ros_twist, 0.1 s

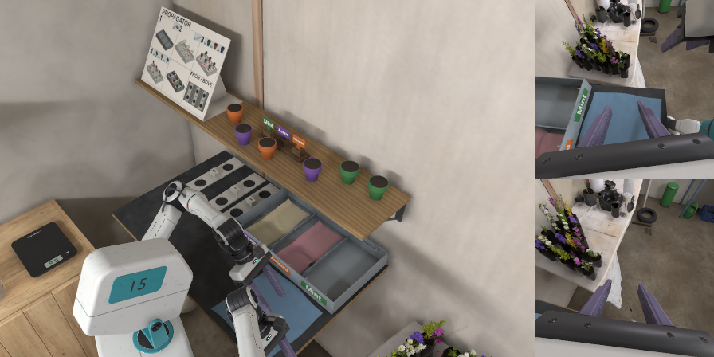R 349 -217 1010, 25 -52 -82, -90 -43 0, 60. L 416 9 1009, 28 -49 -82, -86 -51 1, 60. Base. Camera 84 -660 2153, 32 68 -66, 90 -43 -1

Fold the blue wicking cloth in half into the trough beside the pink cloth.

right_twist: {linear: {x: 0.000, y: 0.000, z: 0.000}, angular: {x: 0.00, y: 0.00, z: 0.00}}
right_gripper: {position: 0.060}
left_twist: {linear: {x: 0.000, y: 0.000, z: 0.000}, angular: {x: 0.00, y: 0.00, z: 0.00}}
left_gripper: {position: 0.060}
cmd_vel: {linear: {x: 0.139, y: 0.003}, angular: {z: 0.45}}
